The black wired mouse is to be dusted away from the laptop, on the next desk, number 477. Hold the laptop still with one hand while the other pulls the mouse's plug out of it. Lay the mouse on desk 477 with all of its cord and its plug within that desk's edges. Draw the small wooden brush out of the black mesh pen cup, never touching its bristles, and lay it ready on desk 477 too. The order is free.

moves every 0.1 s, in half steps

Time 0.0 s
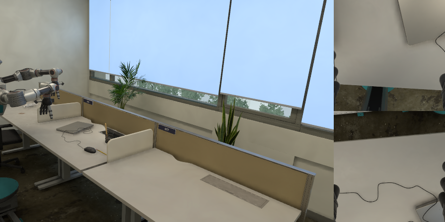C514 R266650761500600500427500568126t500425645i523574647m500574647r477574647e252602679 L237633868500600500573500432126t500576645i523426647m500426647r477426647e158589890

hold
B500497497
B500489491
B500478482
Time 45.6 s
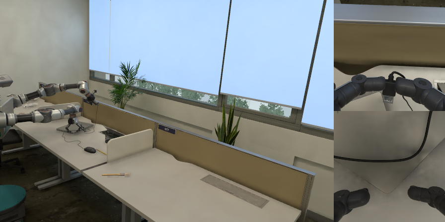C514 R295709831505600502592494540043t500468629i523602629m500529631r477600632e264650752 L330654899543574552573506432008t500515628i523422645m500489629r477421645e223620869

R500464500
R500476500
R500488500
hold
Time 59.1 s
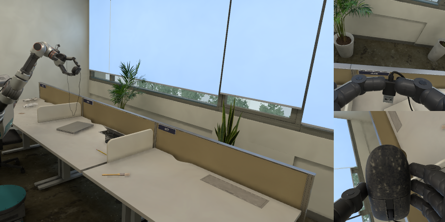C514 R350545680586550498450585482049t500466644i523532646m500533646r477532646e258584659 L243545925568550554568486428008t500515628i523422645m500489630r477422645e161587882

hold
hold
hold
hold
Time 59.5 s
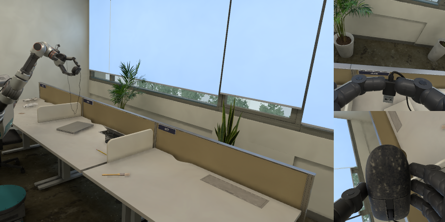C514 R350545680586550498450585482049t500466644i523532646m500533646r477532646e258584659 L243545925568550554568486428008t500515628i523422645m500489630r477422645e161587882

hold
hold
hold
hold
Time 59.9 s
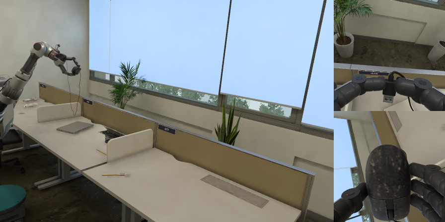C514 R350545680586550498450585482049t500466644i523532646m500533646r477532646e258584659 L243545925568550554568486428008t500515628i523422645m500489630r477422645e161587882

hold
hold
hold
hold
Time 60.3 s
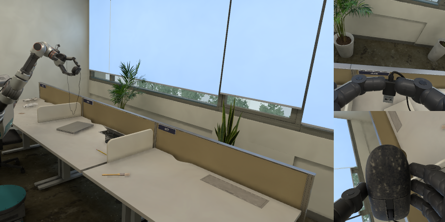C514 R350545680586550498450585482049t500466644i523532646m500533646r477532646e258584659 L243545925568550554568486428008t500515628i523422645m500489630r477422645e161587882

hold
hold
hold
hold
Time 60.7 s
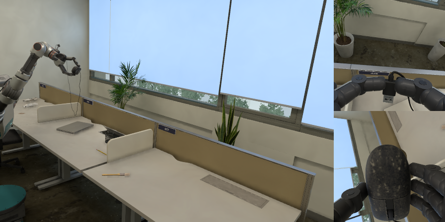C514 R350545680586550498450585482049t500466644i523532646m500533646r477532646e258584659 L243545925568550554568486428008t500515628i523422645m500489630r477422645e161587882

hold
hold
hold
hold
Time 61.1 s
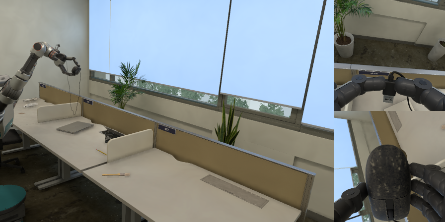C514 R350545680586550498450585482049t500466644i523532646m500533646r477532646e258584659 L243545925568550554568486428008t500515628i523422645m500489630r477422645e161587882

Rt500527492m500483496
hold
B501499500
B502497501
B503494502
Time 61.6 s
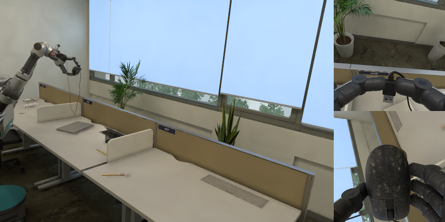C514 R351545680586550498450585482049t500466644i523532646m500532646r477532646e258584659 L243546924568550554568486428008t500515628i523422645m500489630r477422645e162587882

B505491502
B506488503
B508485503
B510483504
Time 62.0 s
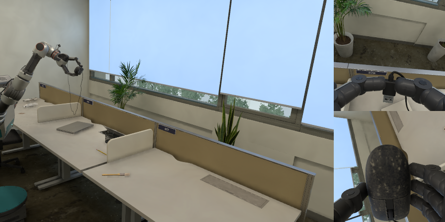C514 R356545677587550499451585482049t500466644i523532646m500532646r477532646e263584656 L246545920567550554568486428008t500515628i523422645m500489630r477422645e165587878

B511480505
B512477506
B513474506
B515472506
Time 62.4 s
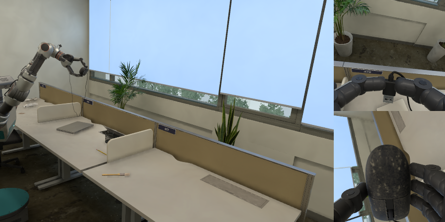C514 R366545673587550500451585481049t500466644i523532646m500532646r477532646e273584649 L252545914566550556570486430008t500515628i523422645m500489630r477422645e171587870

B517470507
B517467508
B518464509
B519461509
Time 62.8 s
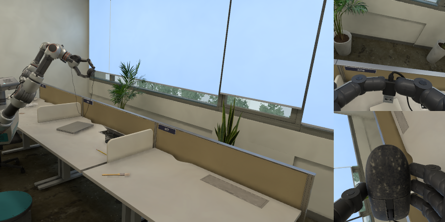C514 R381545666586550502451585479049t500466644i523532646m500532646r477532646e288584641 L260546904565550557571486432008t500515628i523422645m500489630r477422645e180587859

B520459509
B522457510
B522454510
B522452511
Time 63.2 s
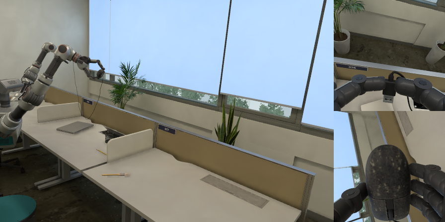C514 R399545658586550505452585478049t500466644i523532646m500532646r477532646e306584629 L271546892563550559574486434008t500515628i523422645m500489630r477422645e191587844

B523450512
B523447512
B523445512
B525443512
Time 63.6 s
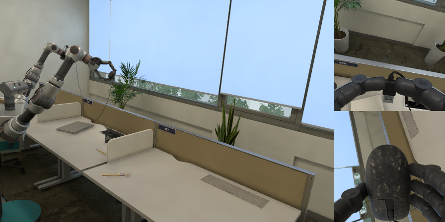C514 R420545647586550508453585476049t500466644i523532646m500532646r477532646e327584616 L283545876561550562576486437008t500515628i523422645m500489630r477422645e205587826

B525441513
B524440514
B524438514
B524436514
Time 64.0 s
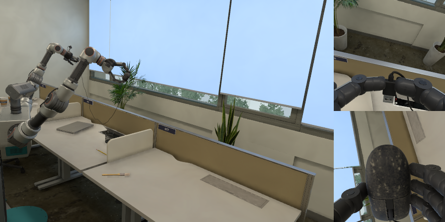C514 R440545637586550511454585474049t500466644i523532646m500532646r477532646e352584601 L295546861558550564578486439008t500515628i523422645m500489630r477422645e221587806

B523435514
B523434514
B523432514
B522431515
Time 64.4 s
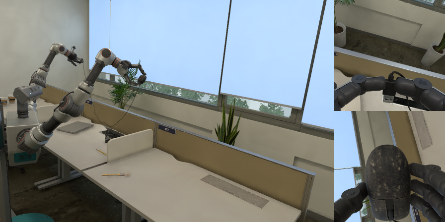C514 R468545623585550516455585472049t500466644i523532646m500532646r477532646e378584585 L312546839555550567581486443008t500515628i523422645m500489630r477422645e238587784

B522430515
B522429515
B521429515
B519429515
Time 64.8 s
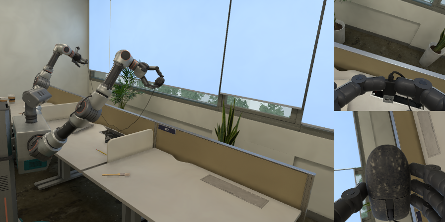C514 R494545610584550520456585470049t500466644i523532646m500532646r477532646e406584568 L327546819552550569584486447008t500515628i523422645m500489630r477422645e256587760

B519428515
B518428515
B517428515
B516428515
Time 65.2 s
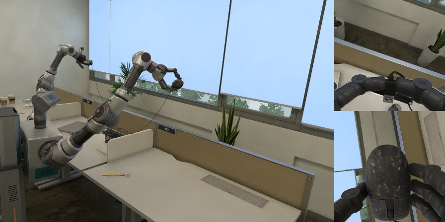C514 R515545599583550523458585468049t500466644i523532646m500532646r477532646e433584551 L341545800549550571586486451008t500515628i523422645m500489630r477422645e275587736

B515428515
B515429515
B513430514
B512431514
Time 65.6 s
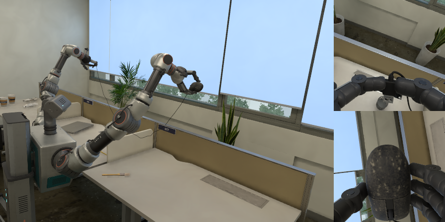C514 R542545584582550527459585466049t500466644i523532646m500532646r477532646e459584534 L358546777545550574588486455008t500515628i523422645m500489630r477422645e293587712

B512432514
B510433514
B509434514
B509436514
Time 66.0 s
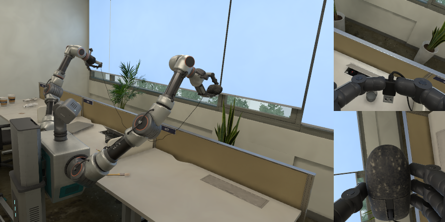C514 R564545573581550531461585464049t500466644i523532646m500532646r477532646e484584519 L371545757542550576590486459008t500515628i523422645m500489630r477422645e310587689

B508437513
B506439512
B505441512
B505443512
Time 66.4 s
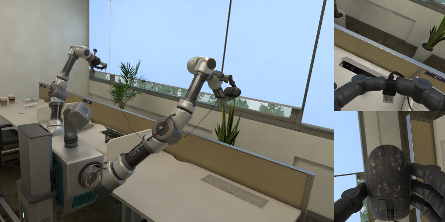C514 R584545562579550534462585463049t500466644i523532646m500532646r477532646e506584505 L383545738539550577592486463008t500515628i523422645m500489630r477422645e325587668

B505445512
B504447511
B503450510
B503452510
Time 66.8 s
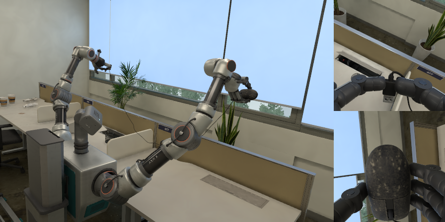C514 R600545553578550537463585462049t500466644i523532646m500532646r477532646e525584494 L394545723536550579593486466008t500515628i523422645m500489630r477422645e338587650

B502455509
B501457509
B501460508
B501463508
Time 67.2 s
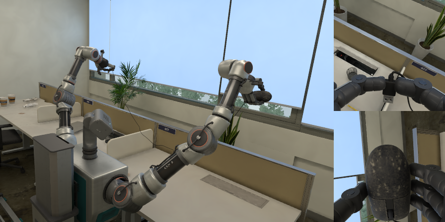C514 R613545546577550539465585461049t500466644i523532646m500532646r477532646e540584484 L403545709534550580594486469008t500515628i523422645m500489630r477422645e349587635

B501466507
B500469507
B500472506
B501474505
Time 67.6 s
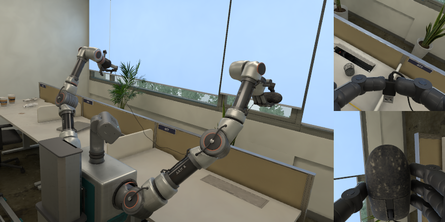C514 R622545541576550541465585460049t500466644i523532646m500532646r477532646e551584477 L409545700533550580594486470008t500515628i523422645m500489630r477422645e357587624

B500477505
B499481504
B500484503
B500487503
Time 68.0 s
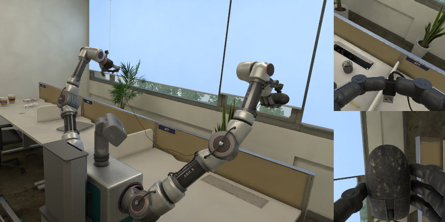C514 R628545537576550541466585460049t500466644i523532646m500532646r477532646e558584473 L412545694532550581595486472008t500515628i523422645m500489630r477422645e362587618

B499490502
B500494501
B500497501
hold
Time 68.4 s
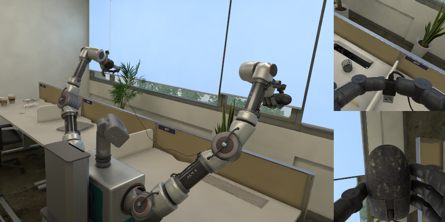C514 R630545537576550542466585459049t500466644i523532646m500532646r477532646e560584471 L413545693531550581595486472008t500515628i523422645m500489630r477422645e364587615

hold
hold
hold
hold
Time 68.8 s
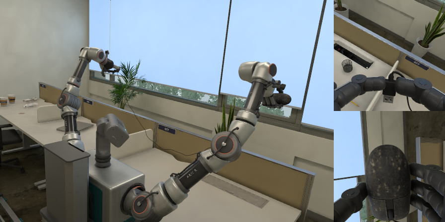C514 R629545537576550542466585459049t500466644i523532646m500532646r477532646e560584471 L413546693531550581595486472008t500515628i523422645m500489630r477422645e364587615

hold
hold
hold
hold
hold
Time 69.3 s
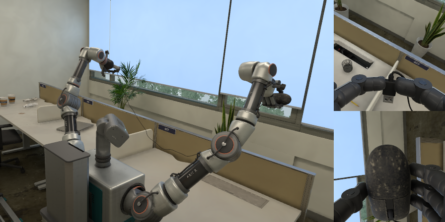C514 R629545537576550542466585459049t500466644i523532646m500532646r477532646e560584471 L413546693531550581595486472008t500515628i523422645m500489630r477422645e364587615

hold
hold
R494518505499502504500 L515516492497502501500
R489538509498504508500 L533534483492504504500
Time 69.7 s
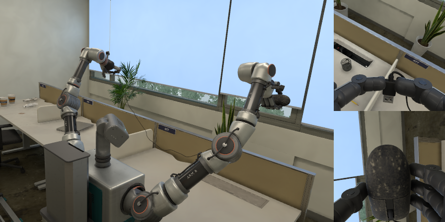C514 R628548537575552541464584459049t500466644i523532646m500532646r477532646e561584471 L415548691532552580595486471008t500515628i523422645m500489630r477422645e364588615

R486556512496506513500 L551552476489508507500
R483570515496506518500 L565562468487510507500
R479578519496506520500 L565568466487510508500
R478580518496508520500 L568568465487512508500
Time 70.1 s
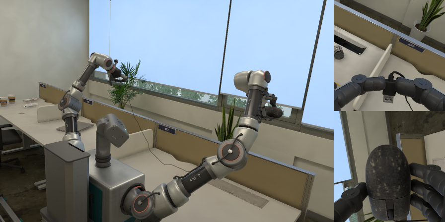C514 R624564541570562535452577459049t500466644i523532646m500532646r477532646e566590469 L429562684533560573593489466008t500515628i523422645m500489630r477422645e364592619

R478582518496508520500 L568570465485512508500
R478582518495506522500 L568570465484510510500
R478582518497506522500 L570568465486510510500
R478582518498508520500 L570568465488512511500
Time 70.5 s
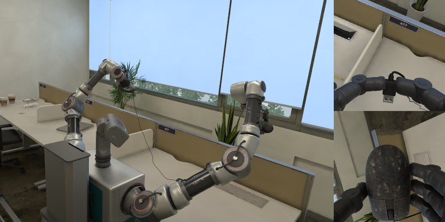C514 R619583545562573529438568460049t500466644i523532646m500532646r477532646e571598469 L445578677534570563591492460008t500515628i523422645m500489630r477422645e367595623

R478582518498508520500 L568568465486512510500e524506512
R478582518498508520500 L568570465486510510500
R478580518498506520500e511522497 L570570465488510511500
R478582516498506520500e510520495 L570568465488512511500
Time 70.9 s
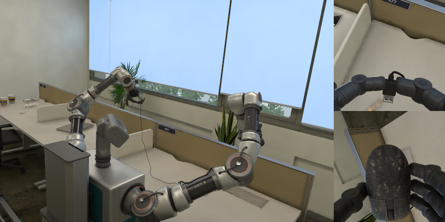C514 R613602549552582525427558463049t500466644i523532646m500532646r477532646e575604469 L461594669532578554588495453008t500515628i523422645m500489630r477422645e374596626

R477582514500508521500 L568568465488512511500
R477582514500508521500 L568568465488510511500
R476582511498506520500 L570568465488510511500
R475582507498506520500 L570570465488510511500
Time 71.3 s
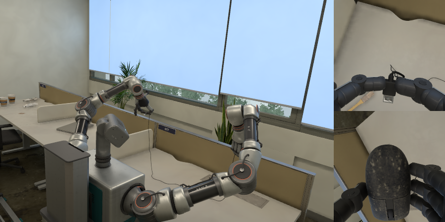C514 R608618551542588521418547467049t500466644i523532646m500532646r477532646e579612469 L474608662530584545585498448008t500515628i523422645m500489630r477422645e384598629

R474582504498506518500 L566572464490510512500
R472582502498504518500 L562572463490510512500e552508508
R471582497498504518500 L558576462489510513500e553510506
R471582493497504516500 L554580462489508513500e553516506
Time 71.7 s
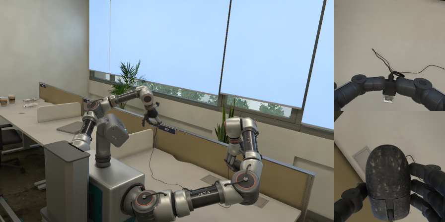C514 R601639551529594518411534470049t500466644i523532646m500532646r477532646e582621467 L490627653523591535581503441008t500515628i523422645m500489630r477422645e396600631

R470580488495504515500 L546582460489508513500e550520507
R469578486495502515500 L538586460491506514500e546520506
R468578482495502515500 L530590459491506514500
R465578477495502515500 L522590457491504514500
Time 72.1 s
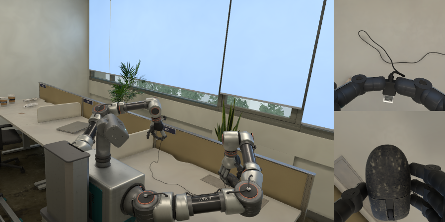C514 R594657547519597514407522471049t500466644i523532646m500532646r477532646e584629462 L498647643514595528577507437008t500515628i523422645m500489630r477422645e407605633

R466576475494502513500 L513592458491502516500
R465574472492500512500 L503594457491502516500
R463572470492500512500 L494594458491502514500
R464572468492500512500e500526473 L488592458491500514500
